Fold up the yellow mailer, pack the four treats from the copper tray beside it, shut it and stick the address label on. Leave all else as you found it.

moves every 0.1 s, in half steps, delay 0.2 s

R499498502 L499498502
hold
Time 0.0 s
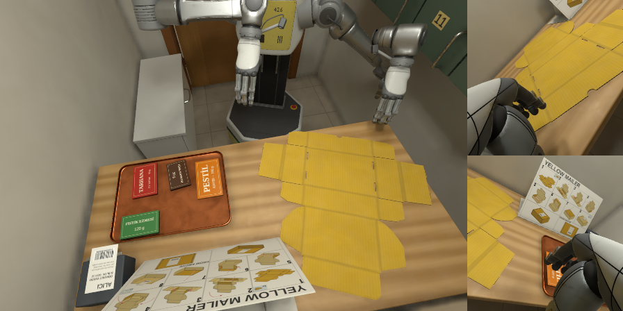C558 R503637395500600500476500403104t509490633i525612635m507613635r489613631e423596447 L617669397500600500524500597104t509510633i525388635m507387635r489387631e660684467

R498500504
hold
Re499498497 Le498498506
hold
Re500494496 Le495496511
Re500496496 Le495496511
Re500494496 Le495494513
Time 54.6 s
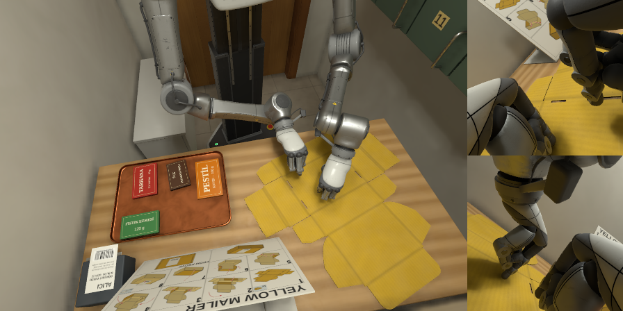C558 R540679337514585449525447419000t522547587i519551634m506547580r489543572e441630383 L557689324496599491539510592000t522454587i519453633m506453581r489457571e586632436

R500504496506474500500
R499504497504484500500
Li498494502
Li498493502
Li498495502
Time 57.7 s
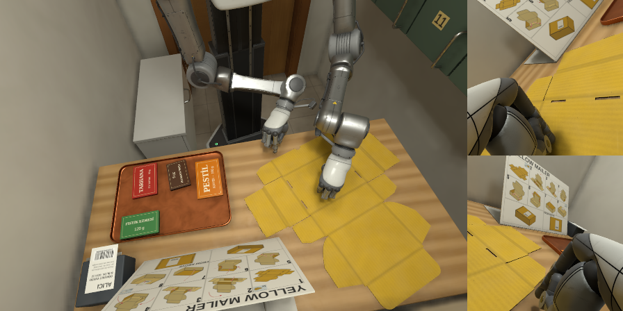C558 R522687365493591459437464431000t522547587i519551634m506547580r489543572e459639423 L557688325496599491539510592000t522452587i519450634m506453581r489457571e586632436

Li496485504
Li496485504
Ri499500500 Li496485504
R499500497
R501500492
R505498487
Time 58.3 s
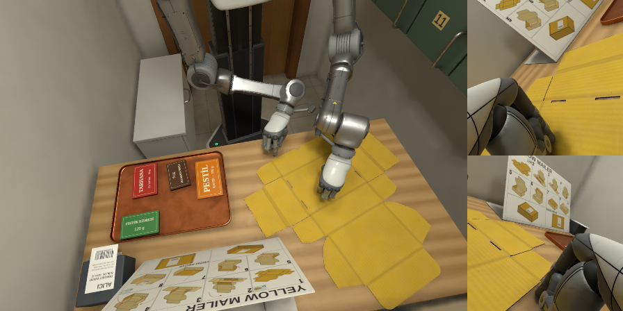C558 R523690365494591459437465431000t522547587i519552635m506547580r489543572e459639423 L557688325496599491539510592000t522452587i519450634m506453581r489457571e586632436

R507498483e509498482
R507500483e509498478
R505500487e507498483 Li496485504
R506500492e506498492 Li496485503
Re504500495
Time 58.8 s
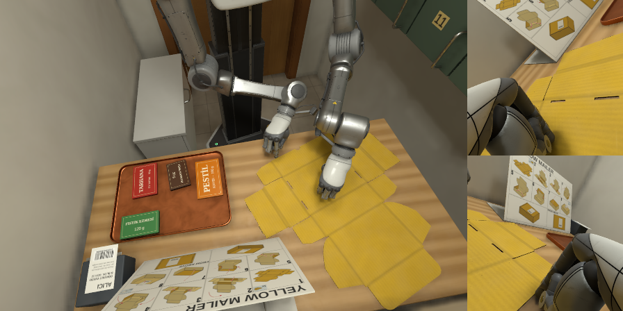C558 R524689362493591460437465431000t522547587i519551634m506547580r489543572e461639419 L557688324496599490539511592000t522452587i518446635m506453581r489457571e586632436

hold
Li497490502
R502500494500500500500 Li497491501
R503500493507500503500e504498484
R503500493512498507500e509496478 Li498495501
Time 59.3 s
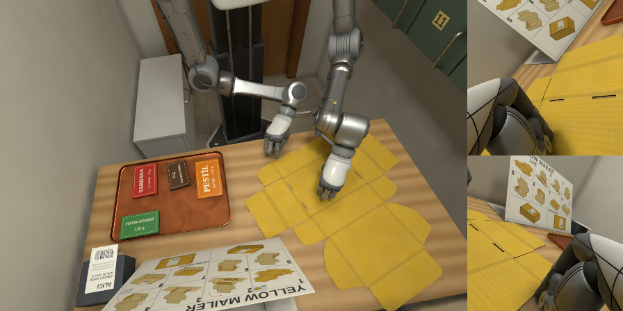C558 R524689362493591460437465431000t522547587i519551634m506547580r489543572e461639419 L557688325496599490539511592000t522452587i518443636m506453581r489457571e586632436

R506502492516498509500i500502501e511496474 Li498495501
R506502492516498509500e512496477
R503502493510498506500 Li498496501
Li499498501
Li499500500
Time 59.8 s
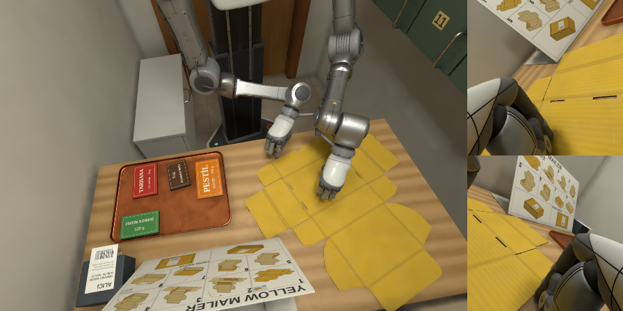C558 R524689361487595470440469427000t522547587i519551634m506547580r489543572e463638414 L557688324496599490539511591000t522452587i518443635m506453581r489457571e586632436

Li499501500
Ri499503501 Li500502499
R502500494 Li500504499
R502498494i499504501 Li500505498
R502494494 Li500506498
R505492493 Li501507498
Li501508497
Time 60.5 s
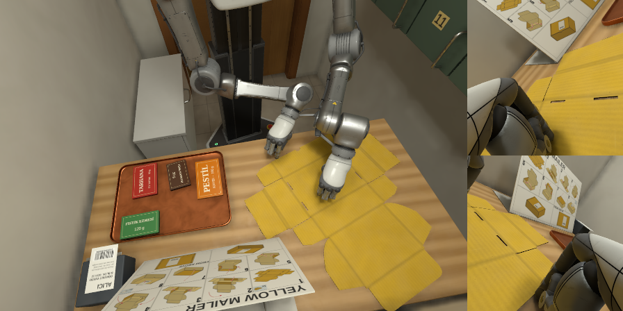C558 R524689361486595471440469426000t522547587i519550634m506547580r489543572e463638414 L556688324496599490539511591000t522452587i518445635m506453581r489457571e586632436

R504496495i499505502 Li501509497
Ri499506502 Li501509496
Ri499506502 Li502510496
Ri499506502 Li501509496
R505496493 Li502511495
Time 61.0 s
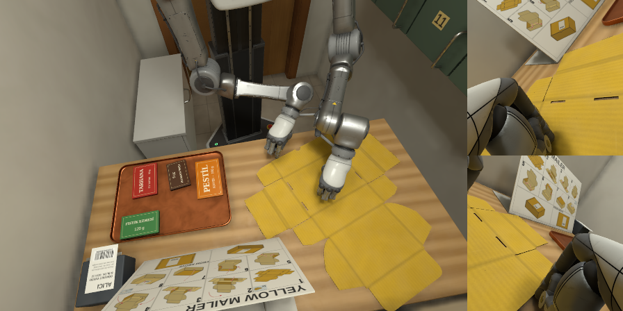C558 R524688361486595472440469426000t522547587i519550634m506547580r489543572e463638414 L556688323496599489539511592000t522452587i518447635m506453581r489457571e586632436

R505492493i499506502 Li501508497
R506486492i499507502
R506480492498498499500 Li501509497
R505474489491490496500 Li502511495
R505472489483482495500i499507502 Li502513494
R505472489481476499500i499504501 Li502512494
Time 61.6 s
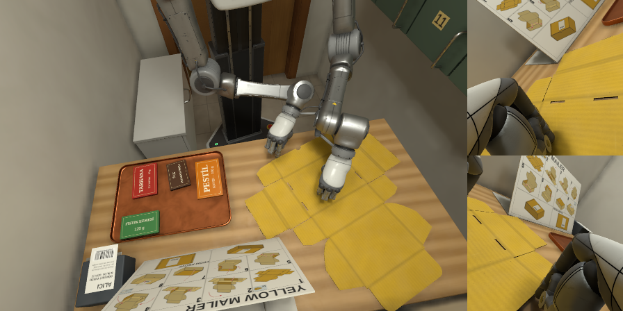C558 R524686361486595471441469426000t522547587i519551634m506547580r489543572e462638413 L556688324496599490539511592000t522452587i518448635m506453581r489457571e586632436

R503474493484472502500i500499500 L502520512505502498500i502508496
R505474489486470507500i500497499 L502520512503510497500
R506474485489470511500 L503516508503518499500
R509476478490468513500e473490450 L505516509503522499500i500501500
R514480471490468513500e475488444 L508516508503524499500
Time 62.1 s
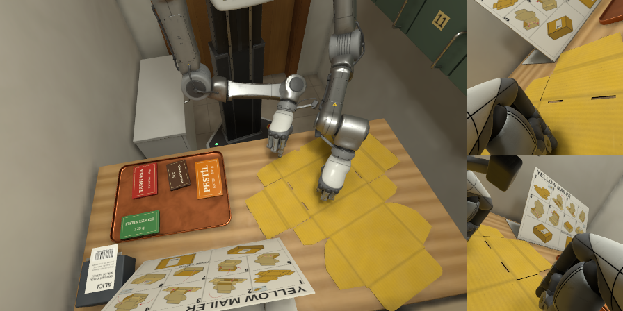C558 R526678357493589456460457419000t522547587i518552635m506547580r489543572e453638406 L556689324496600491543510590000t522452587i521460629m506453581r489457571e588631434

R520490456489468511500e481484440 L506514507501526498500
R525500443491468511500e486480438 L508514506501526498500i500501500
R529504445494466510500 L509516504500524500500i500501500
R532504455494466508500 L509516504500522500500i500500499
R531508461498466504500 L508516506501514498500i499498501
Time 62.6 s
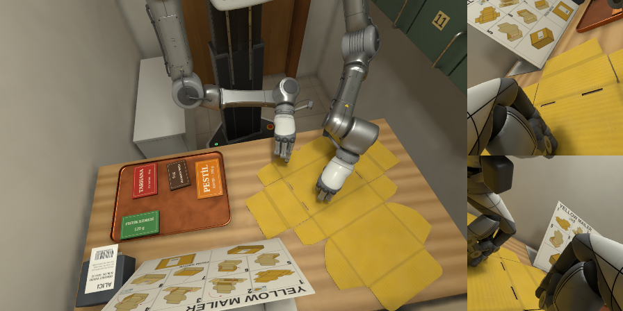C558 R531675345497585447490447416000t522547587i519552635m506547580r489543572e449633391 L556689324495600493561509578000t522454587i521461629m506453581r489457571e598625428

R530512465500466500500 L505516504i499501499
R523516471503466499500 L500516504502502501500i497498500
R519516475504466500500e473474450 Li498495501
R514514482506466500500e469472450 L507516505i498495502
R509508489506466500500e466470456 Li497493504
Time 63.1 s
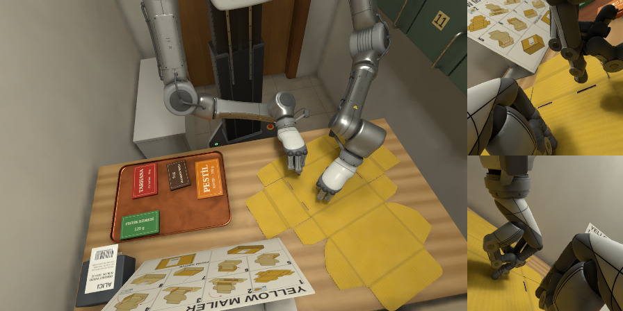C558 R539678336510584447518446418000t522547587i519552635m506547580r489543572e444628379 L556689324494600494568509573000t522453587i521460629m506453581r489457571e600623426

R504506495506468500500e466472462
R502504496504474500500
R501504498504486500500
R501502498503494499500 Li497492503
Li496491503
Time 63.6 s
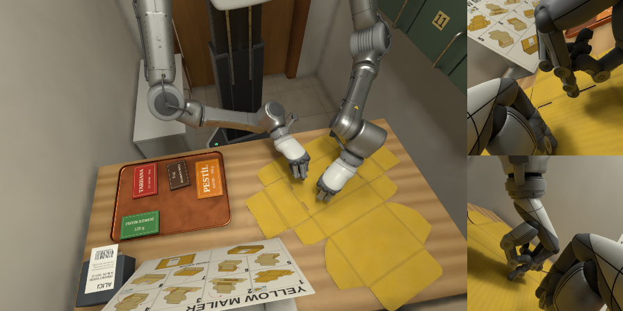C558 R541680334522586454540449424000t522547587i519552635m506547580r489543572e437622371 L556689324493600494568509573000t522454587i521459630m506453581r489457571e600623426

Li496489504
Li495487504
Li495486504
Li495485504
Li494484504
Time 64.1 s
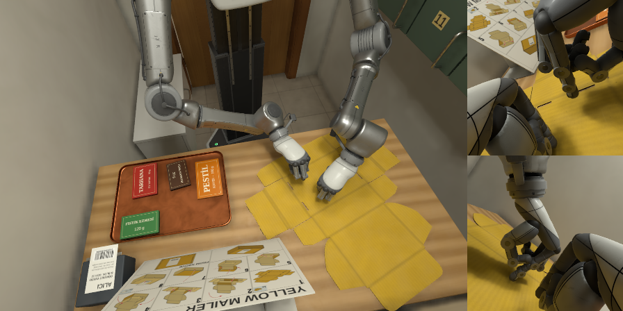C558 R542680334523586455540450424000t522547587i519552635m506547580r489543572e437622371 L557689324493600494568509573000t522455587i520458631m506453581r489457571e600623426

R495494502503508499500 L502512501i494483505
R485482511505522498500 L502500501i494482505
R477474519508532497500 L500492500498498499500i494483504
R475470524509534495500e508522534 L501484498498496499500i494485503
R473474528508536497500e513522536 L501482498498494499500i494489502
R474480531506536496500e519524543 L501484498500492500500i500501500
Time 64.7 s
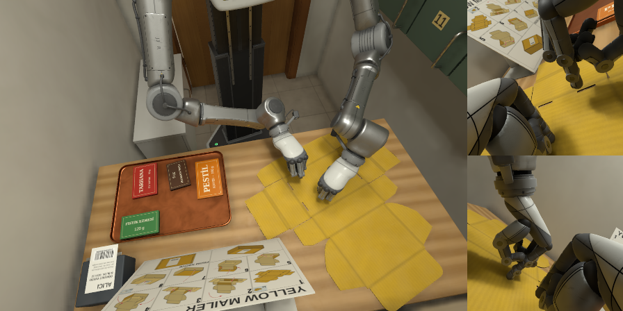C558 R538677336518588456526453416000t522547587i519552635m506547580r489543572e437626376 L557688324494600494567509574000t522453587i518445635m506453581r489457571e601623427

R477486534505536498500e526526547 L501492498500490500500i501506498
R481492535505536498500e531526550 L502496496500490500500i501507498
R482496538505538498500e535526551 L500498494498490499500
R482498538505538498500 L500496494498490499500
R481500540505536498500 L500498496500490500500
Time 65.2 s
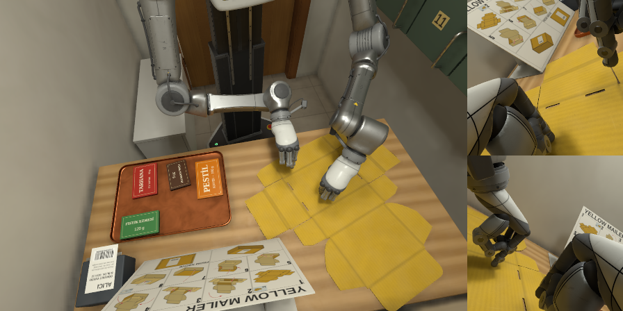C558 R532673344508590458497458409000t522547587i519552635m506547580r489543572e442632389 L558685323494600493561509579000t522452587i519449634m506453581r489457571e599625428

R483502543505536498500 L502498496501490498500
R483504543503538499500 L502498496501490498500
R483504541503538499500 L502498496500490500500
R483504541505536498500 L502500494500490500500
R483506541505536498500e540510566 L502500494498490499500
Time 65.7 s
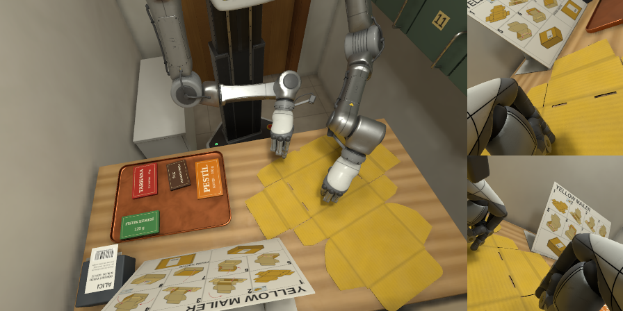C558 R527674354497592461466463414000t522547587i519552635m506547580r489543572e451637403 L558685321495600493554508584000t522452587i519450634m506453581r489457571e596626429

R486520535504534500500e541508575 L500498496498490499500
R489544528504528500500e539504564 L500498496500490500500
R491558516503520499500e529502536 L500506496
R497556501 L499520497498496499500
R502546494 L498526499499498497500
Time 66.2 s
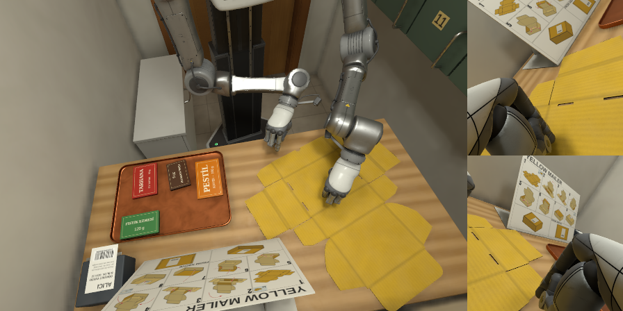C558 R523681363489594468442467425000t522547587i519552635m506547580r489543572e460639418 L559685319495600493546509588000t522452587i519450634m506453581r489457571e592628429

R502530494 L499526502
R502516496 L498520504i500498501
R504508491e505498483 L500520506i500498501
R508502486e505496472 Li500497501
R509502482i500499500e506496470 Li499496501
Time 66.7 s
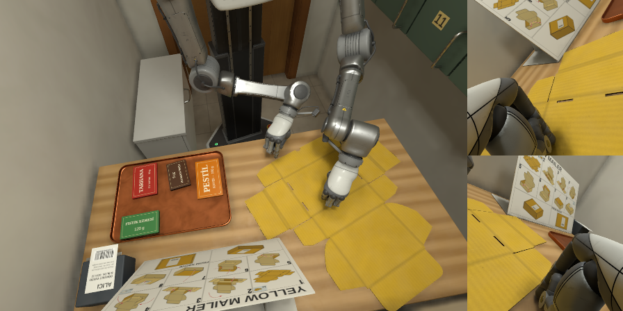C558 R524689362488594468440467427000t522547587i519552635m506547580r489543572e462638417 L559688318496600491545510589000t522453587i519451633m506453581r489457571e591628428

R506502485i500498500e505498478 Li499496501
Ri500499500 L500520506
Ri500501501
Ri500502501 Li499496502
hold
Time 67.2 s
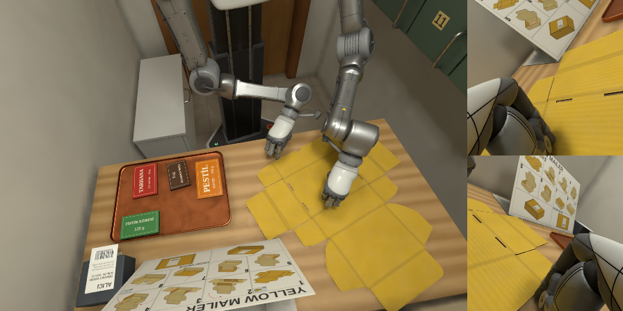C558 R524689360488594468440467427000t522547587i519550634m506547580r489543572e462638413 L559688318496600491545510589000t522453587i519451633m506453581r489457571e591628428

R506498492i500503501 Li499495502
R506496490 Li499496501
R506490490i499504501
R508484490 Li499494502
R508486490 Li499494502
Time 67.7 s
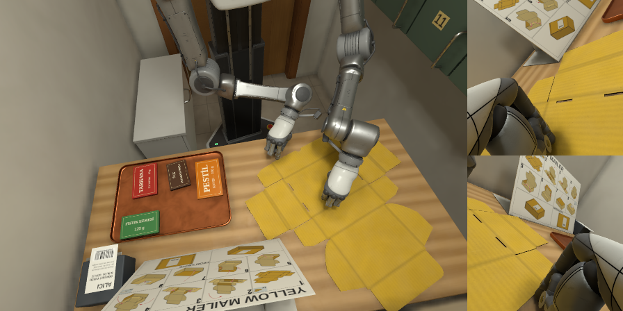C558 R524689360487594469440468427000t522547587i519549634m506547580r489543572e462638413 L559688318496600491545510589000t522453587i519451634m506453581r489457571e591628428

hold
Li499493502
R506496490i499505502
Li499494502
R508492490i499506502 Li499495501
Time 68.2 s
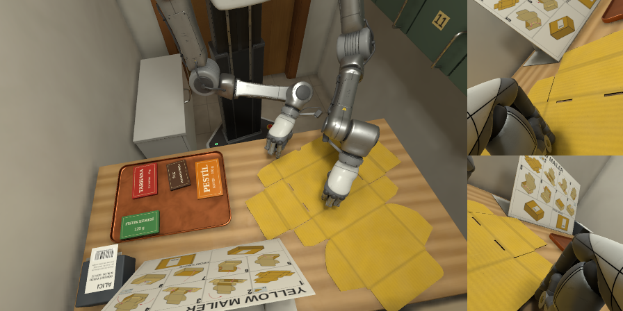C558 R524688360487594469440468427000t522547587i519549634m506547580r489543572e462638413 L559688318496599491545510589000t522452587i519450634m506453581r489457571e591628428

R509486489i499506502
R508482486496498498500 Li499496501
R508480486493494497500i499506502 Li499493503
R507484488493492497500i499507502 Li499495502
Ri499508502
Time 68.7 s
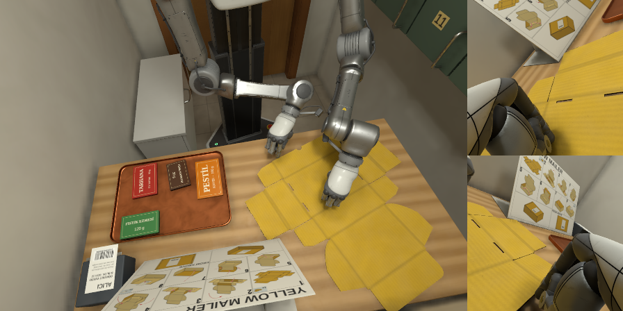C558 R524685360488594468441467426000t522547587i519550634m506547580r489543572e462638413 L559688318496599491545510589000t522452587i519449634m506453581r489457571e591628428

hold
hold
R508488486497498497500
R510480480496498494500i499509503
R514476476494500493500
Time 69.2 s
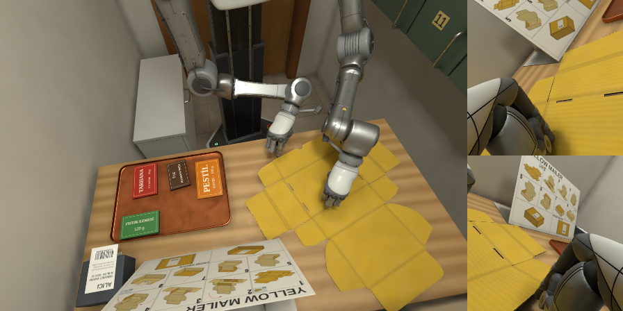C558 R525684359489593466443466426000t522547587i519549634m506547580r489543572e460638412 L559688318496599491545510589000t522452587i519449634m506453581r489457571e591628428

R515478474494500493500i499510503
R512488477496498494500i498511503
hold
Li499497501
R502502490498500499500 Li499497501
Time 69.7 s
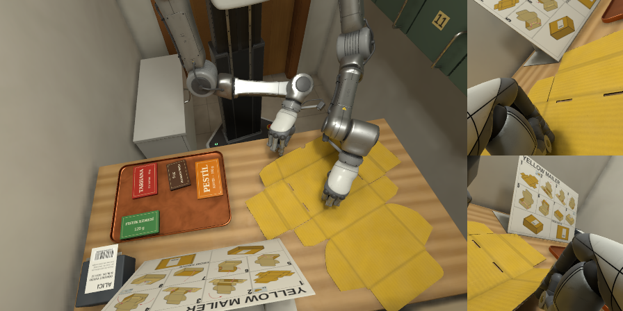C558 R527678357493593463441466426000t522547587i519552635m506547580r489543572e460638411 L559688319496599491545510589000t522452587i519449634m506453581r489457571e591628428

Li500498501
Li500499501
R502498490499500497500i499507502 Li500500501
R508492482496500494500 Li500501499
R510488476494500493500i499506502 Li500499500
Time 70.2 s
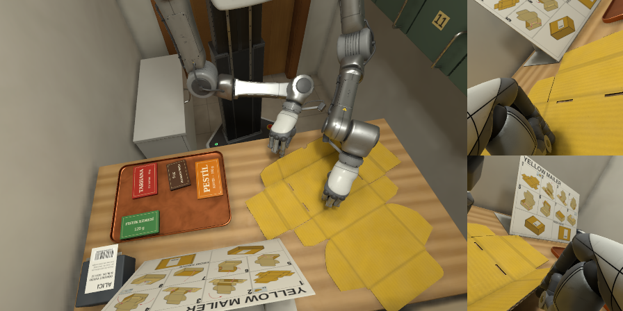C558 R527678356494592462441466427000t522547587i518553635m506547580r489543572e461638410 L559688318496599491545510589000t522452587i519451634m506453581r489457571e591628428

R507490479496500494500 Li500501499
R503494486498500495500 Li500499500
Ri499506502 Li500500501
Li500501500
Ri500504501 Li500503499
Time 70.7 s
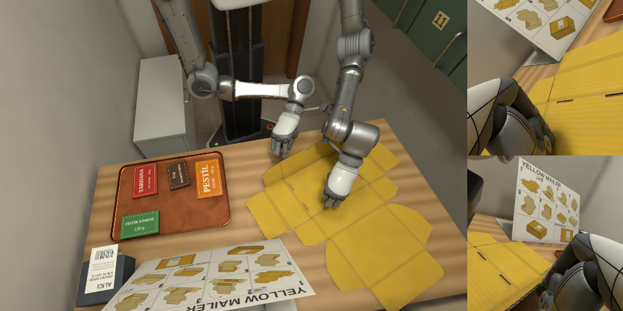C558 R529676352498591460439467428000t522547587i518555635m506547580r489543572e461637409 L559688318496599491545510589000t522452587i519451633m506453581r489457571e591628428

Ri500501500 Li501504498
Ri500499500 Li501505498
R499498497498500499500
R501498498i501500500e497498490 Li501505498
Ri501500500 Li501506498
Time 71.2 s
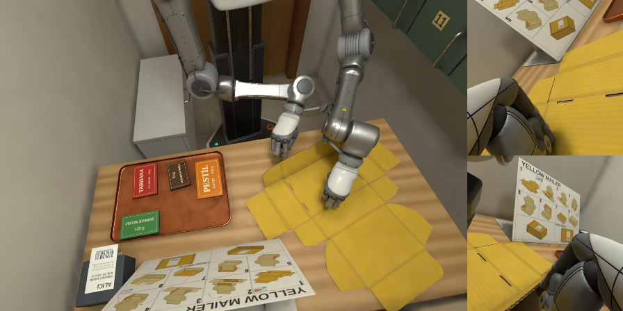C558 R529676352498591459439467428000t522547587i518554635m506547580r489543572e461637409 L559688318496599491545510589000t522452587i519452633m506453581r489457571e591628428

Ri501500500
Ri499501500
Li501504498
R502500494499492502500i499502501
R503502486495480507500i499504501 Li501503498
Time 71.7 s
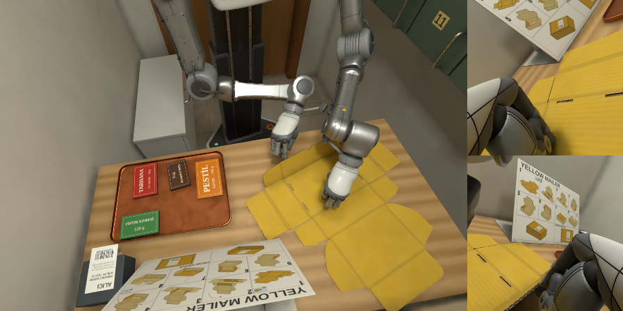C558 R529676352499591459439466428000t522547587i519553635m506547580r489543572e460637408 L559688318496599491545510589000t522453587i519452633m506453581r489457571e591628428

R505502483494474510500i499503501
R506502481494472510500i500501500 Li501505498
R505500483493472512500i499502501 Li500504499
R506498485495474513500i499500500 Li500505498
R507498488495478513500i500501500 Li501505498
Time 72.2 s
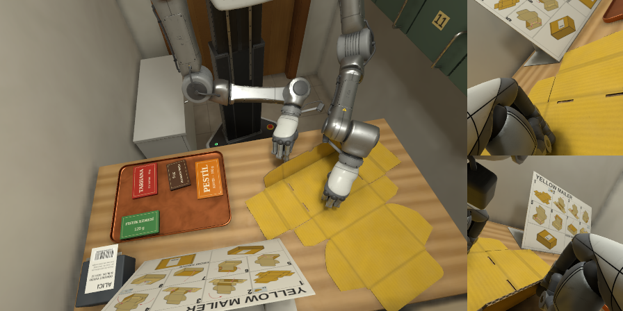C558 R530677348500589455456459420000t522547587i518554635m506547580r489543572e455636402 L559688318496599491545510589000t522452587i520452633m506453581r489457571e591628428

R507496488495480513500i500498499 Li500503498
R507496488495480513500i501494498 Li501504498
R510496487495480513500i500496499e490490466
R510496487495480513500i500497499 Li501505498
R512496487495480511500i500498499 Li501506498
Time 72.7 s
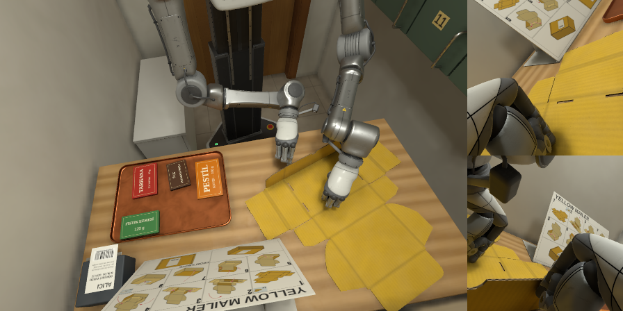C558 R531676345498587450477451416000t522547587i519550634m506547580r489543572e452635395 L559688318496599491545510589000t522452587i519452633m506453581r489457571e591628428

R513498484494476508500i500501500
R519500475494470508500
R523504471497466507500 Li501504498
R526508468498466504500
R526512469500466500500e477474450
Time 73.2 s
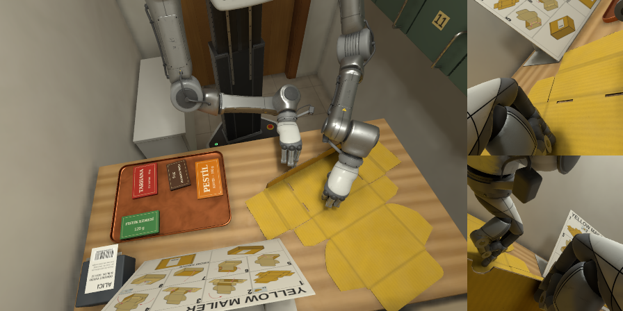C558 R535676340501584446500446416000t522547587i520544631m506547580r489543572e448631387 L559688318496599491545510589000t522453587i519452633m506453581r489457571e591628428

R524514473503464499500e476472449
R517514479504464500500e472472452 Li500503498
R512512486506466500500i499503502e469474455 Li500502499
R508508492506468500500e469474459
R505508493506470502500 Li500501499
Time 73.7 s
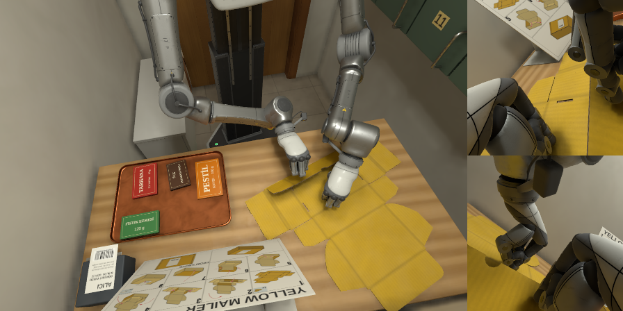C558 R541679334516585450526447419000t522547587i520543631m506547580r489543572e441625375 L559689318496600491545510589000t522453587i519453633m506453581r489457571e591628428

R503508493504480502500i499506502
R505510493i498508503 Li499500500
R504508495500498500500i498511504
Ri498512504 Li499499500
Ri498512504 Li499499500
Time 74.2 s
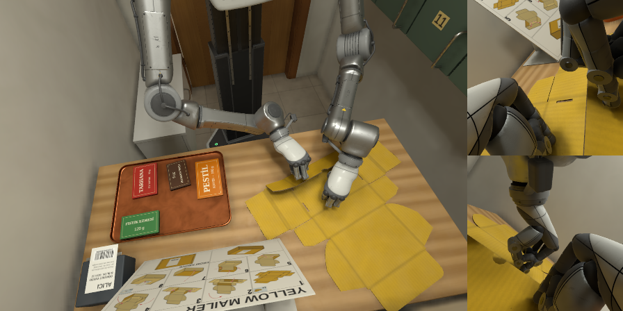C558 R542680333524587456540450423000t522545587i520543631m506547580r489543572e437621370 L559688318496600491545510589000t522453587i519452633m506453581r489457571e591628428

Ri498513504
Ri497514504 Li499500500
R505506493500500500500i497515505 Li499499500
R505504493502500501500i497516505
Ri497517505 Li499497501
Ri497518505 Li499496501
Ri497519505
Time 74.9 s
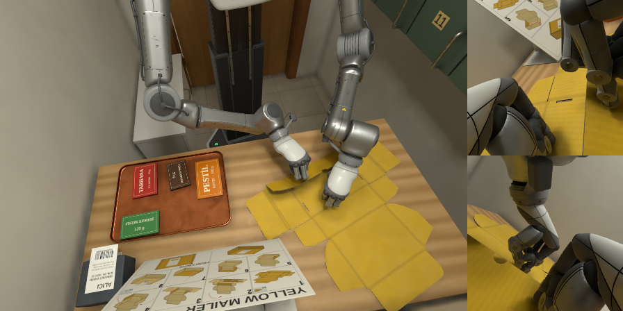C558 R542680333524587457541451423000t522546587i520544632m506547580r489543572e436621370 L559689318496600491545510589000t522453587i519452633m506453581r489457571e591628428

Ri496520505 Li498495502
R503504493i496520505 Li498492503
Ri496521506 Li498494502
Ri496522506 Li498493502
Ri496523506
Ri496523506 Li498493502
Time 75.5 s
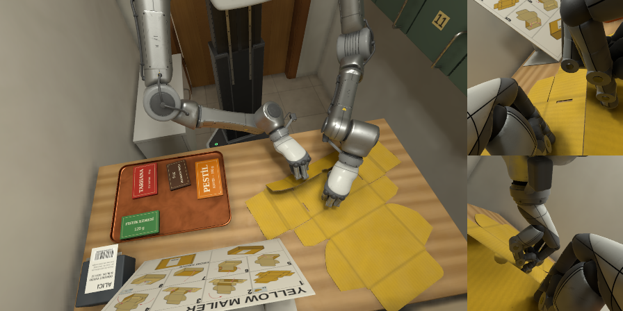C558 R542679334524587457541451423000t522547587i520545632m506547580r489543572e436621370 L559688318496600491545510589000t522452587i519450634m506453581r489457571e591628428

Ri496524506
R500498500i496525506 Li498492502
R494488510
R484482524i496521504
R478482538i497515502e477500508
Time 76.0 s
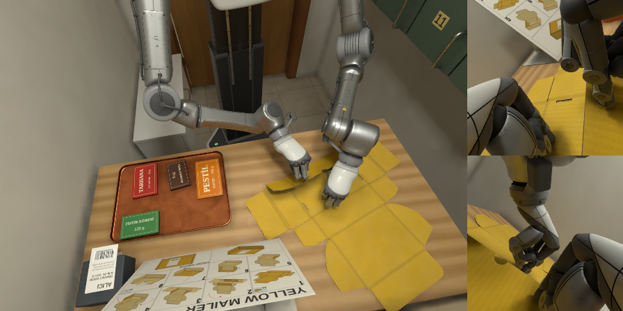C558 R542679335524587457541451423000t522547587i518554635m506547580r489543572e435621370 L559688318496600491545510589000t522453587i519451634m506453581r489457571e591628428

R475486544i498512501
R476494542i499507500
R480502537i499504500 Li497490503
R483506532i499501500
R470504520505500504500i500500499 Li497490503
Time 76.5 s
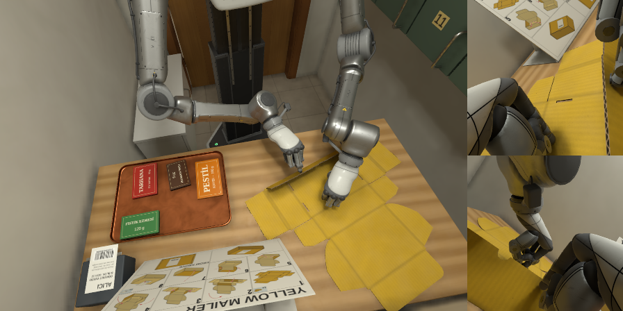C558 R536675344524587457541451423000t522547587i516568638m507547580r489543572e430623374 L559688318496600491545510589000t522453587i519451633m506453581r489457571e591628428

R446500506510500506500i500499499e451482493 Li497489503
R428500490512500507500i500498499e438470483 Li497488503
R425504482510500506500i501491498e435466484
R430512476509500504500i501491498e440468488
R432516470507500503500e445468491 Li497487503
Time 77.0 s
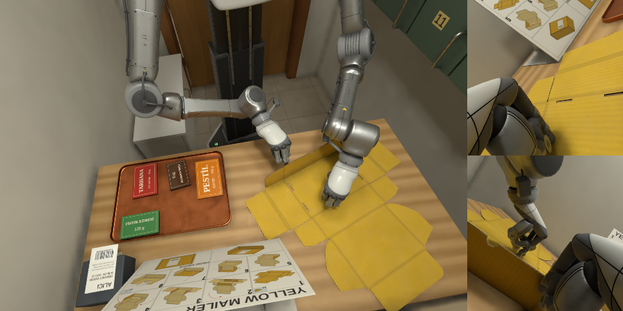C558 R524676347520591463543458420000t522547587i517560637m507547580r489543572e417618373 L559688318496600491545510589000t522452587i519450634m506453581r489457571e591628429

R450514475
R477506488
R495502496
Li497486504
hold
